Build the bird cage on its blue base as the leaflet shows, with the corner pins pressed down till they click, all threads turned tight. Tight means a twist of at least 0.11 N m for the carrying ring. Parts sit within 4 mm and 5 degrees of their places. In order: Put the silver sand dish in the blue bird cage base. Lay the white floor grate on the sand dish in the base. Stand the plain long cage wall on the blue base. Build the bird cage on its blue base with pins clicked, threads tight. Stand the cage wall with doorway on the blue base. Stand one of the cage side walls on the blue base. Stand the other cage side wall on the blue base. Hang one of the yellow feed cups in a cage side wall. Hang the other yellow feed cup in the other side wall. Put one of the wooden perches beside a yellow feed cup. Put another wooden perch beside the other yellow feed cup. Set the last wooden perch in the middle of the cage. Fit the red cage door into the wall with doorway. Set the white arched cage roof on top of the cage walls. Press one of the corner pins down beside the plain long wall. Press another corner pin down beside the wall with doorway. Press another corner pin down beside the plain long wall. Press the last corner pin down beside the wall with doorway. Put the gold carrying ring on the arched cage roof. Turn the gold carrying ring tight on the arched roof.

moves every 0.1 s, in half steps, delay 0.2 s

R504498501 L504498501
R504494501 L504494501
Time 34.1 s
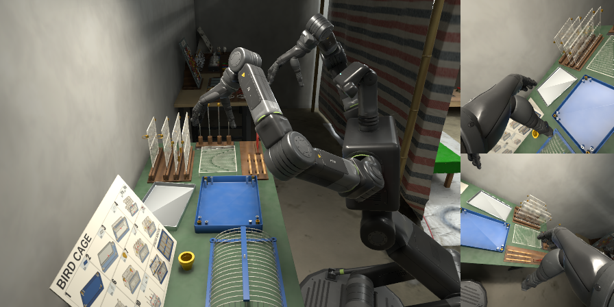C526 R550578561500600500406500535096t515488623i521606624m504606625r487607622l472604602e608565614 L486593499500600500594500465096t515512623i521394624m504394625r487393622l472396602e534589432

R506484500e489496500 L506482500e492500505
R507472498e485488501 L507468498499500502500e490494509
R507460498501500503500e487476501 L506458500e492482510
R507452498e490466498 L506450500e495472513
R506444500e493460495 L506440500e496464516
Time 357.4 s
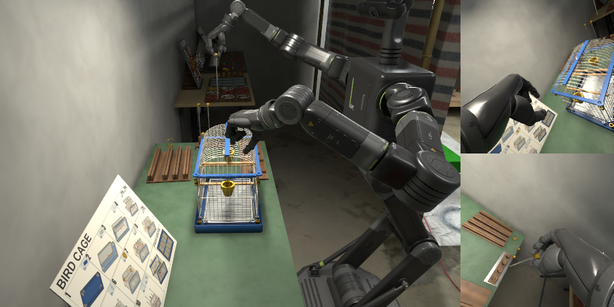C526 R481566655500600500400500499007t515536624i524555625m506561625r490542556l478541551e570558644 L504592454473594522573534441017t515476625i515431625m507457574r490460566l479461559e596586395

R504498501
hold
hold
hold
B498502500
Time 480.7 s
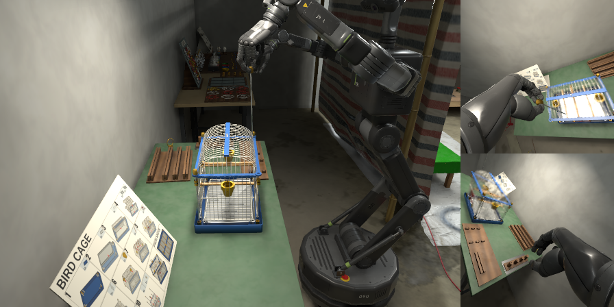C526 R532592679474594477429465439017t515531624i524563625m507563625r490541565l479539560e627577741 L515552500500600506593498537007t515463624i524442625m506441625r490457556l478458551e602548494

L515504384503480499500e507494498
L513534404501480498500
L509568433500480500500
L506594464500484500500
L503592486502490501500
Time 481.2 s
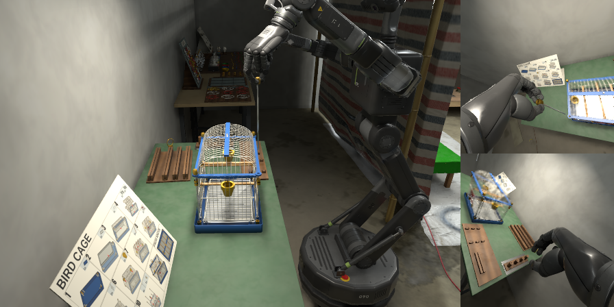C526 R532592679474594477429465439017t515531624i524563625m507563625r490541565l479539560e627577740 L518556472499600508586496551007t515463624i524442625m506441625r490457556l478458551e605550490

L504562500
hold
L503498503
hold
hold
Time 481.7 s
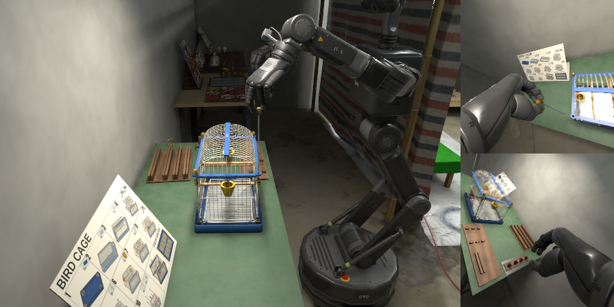C526 R532592678474594477429465439017t515531624i524563625m507563625r490541565l479539560e627577740 L518572469499600509582496556007t515463624i524442625m506441625r490457556l478458551e609558485

L502498501
hold
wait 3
L503496503
hold
L503496503
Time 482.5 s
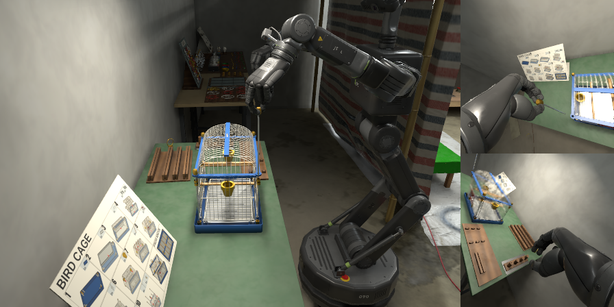C526 R532592678474594477429465439017t515531624i524563625m507563625r490541565l479539560e627577740 L518572469499600509582496556007t515463624i524442625m506441625r490457556l478458551e609558485

Lt502485495m499509495
hold
hold
L506500517502498501500
L509504531504498501500
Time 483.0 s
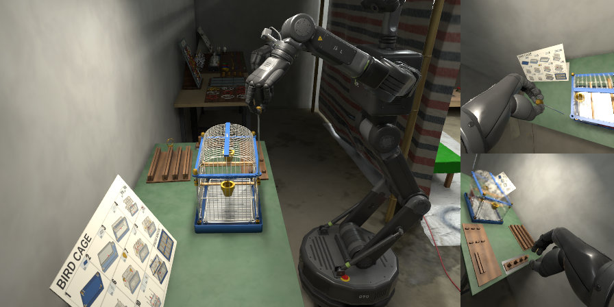C526 R532592678474594477429465439017t515531624i524563625m507563625r490541565l479539560e627577740 L518572469499600509582496556007t515464624i524442625m506441625r490457556l478458551e609558485

L509502531
L506500517502500501500
L503504508
L503512503
L503514503
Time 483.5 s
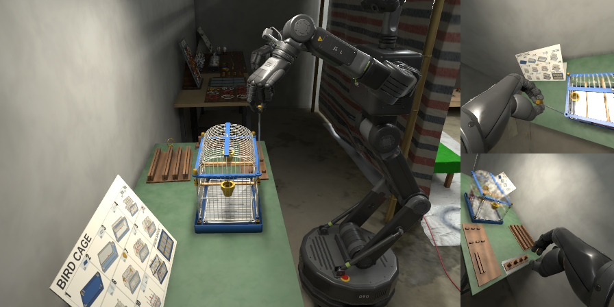C526 R532592679474594477429465439017t515531624i524563625m507563625r490541565l479539560e627577740 L519573475498599511582495557007t515464624i524442625m506441625r490457556l478458551e610560483

L503514503
hold
Li499508497m500507497
L499512497
hold
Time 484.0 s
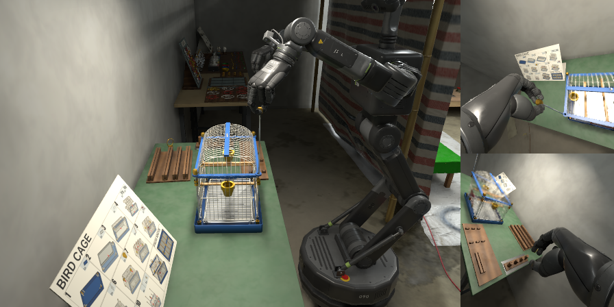C526 R533592679474594477429465439017t515531624i524563625m507563625r490541565l479539560e627577740 L519574475497599511582496557007t516464624i524442625m506442624r490457556l478458551e611561483

hold
hold
L501500498
L501490496
L500484489
L499482485
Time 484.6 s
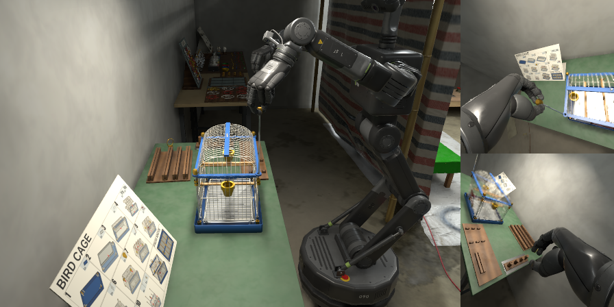C526 R533592679474594477429465439017t515531624i524563625m507563625r490541565l479539560e627577740 L519574475498599511582496557007t516464624i524442625m506442624r490457556l478458551e611560483

L500486478497500501500e500486504
L499490474495500502500
L501494481
L501496492
Lt500484494
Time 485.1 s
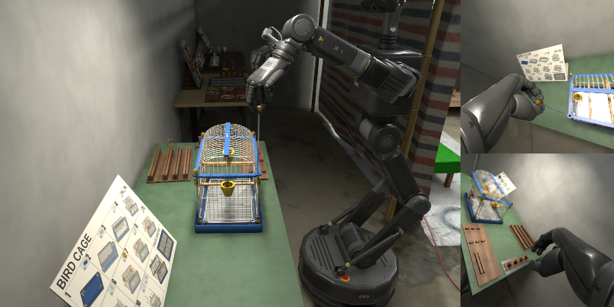C526 R532592679474594477429465439017t515531624i524563625m507563625r490541565l479539560e627577740 L518572470497600509582497557007t516464624i524442625m506442624r490457556l478458551e610558484

hold
hold
hold
hold
L504500517503500499500
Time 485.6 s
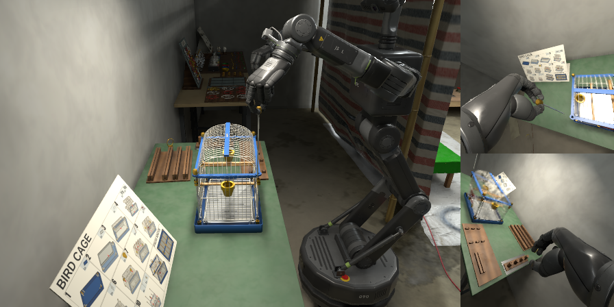C526 R532592678474594477429465439017t515531624i524563625m507563625r490541565l479539560e627577740 L518572470497600509582497557007t515464624i524443625m506441624r490457556l478458551e610558484

L503502531508500497500
L501502530508500497500
L501500520
L503504508503500499500
L503510503
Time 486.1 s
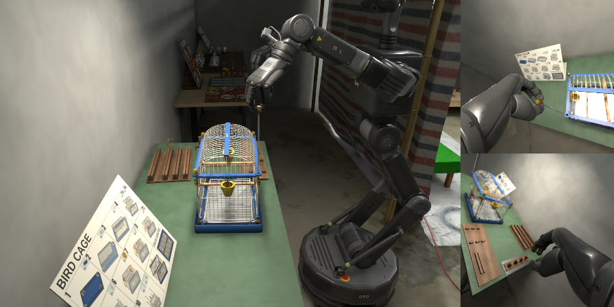C526 R532592678474594477429465439017t515531624i524563625m507563625r490541565l479539560e627577740 L518572474499599513582494557007t515464624i524443625m506441624r490457556l478458551e609558485

L504516501
L504516501
hold
hold
hold
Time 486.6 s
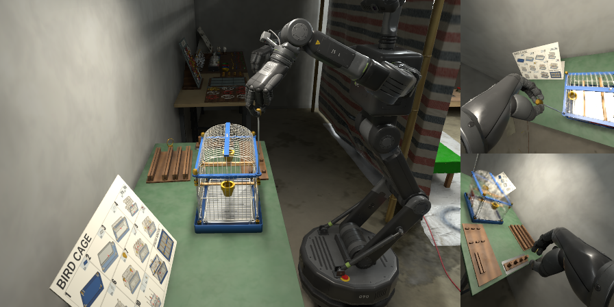C526 R532592678474594477429465439017t515531624i524563625m507563625r490541565l479539560e627577740 L518576475499599514582493557007t515464624i524443625m506441624r490457556l478458551e610560484

L503508503
L503518503
L503526503
L503522503t502484495i498508497m500507498
L505514510496500500500
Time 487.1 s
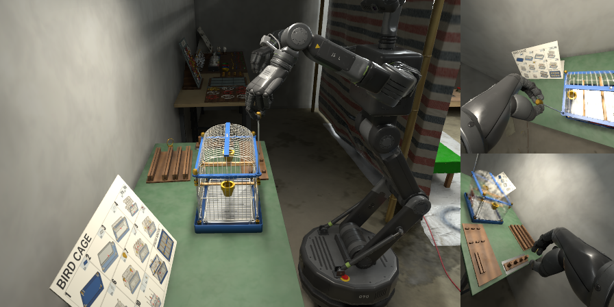C526 R532592678474594477429465439017t515531624i524563625m507563625r490541565l479539560e627577740 L518579476499599514582493557007t515464624i524443625m506441624r490457556l478458551e611562483

L505504519490500503500
L506498524489500502500
L506498524489500502500
L505508515
L504516506
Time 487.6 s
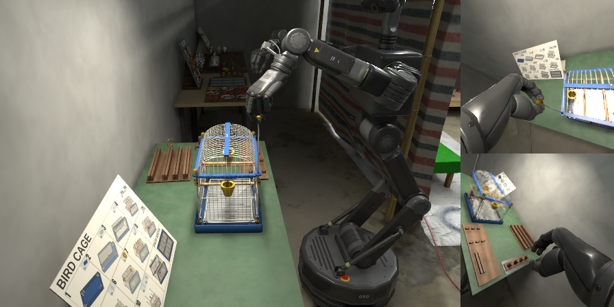C526 R532592678474594477429465439017t515531624i524563625m507563625r490541565l479539560e627577740 L519581479498600508582497557007t515464625i524442625m506441625r490457556l478458551e612563482

L502514501
hold
hold
hold
hold
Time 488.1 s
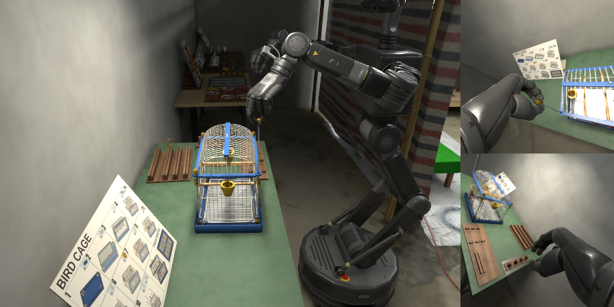C526 R532592678474594477429465439017t515531624i524563625m507563625r490541565l479539560e627577740 L519584480498600506582498557007t515464625i524442625m506441625r490457556l478458551e613564481

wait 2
L503510503496486499500
L503526508494472500500
L505546510494466500500
L505558510496472500500e498510499
L504580506496482499500
L502596501
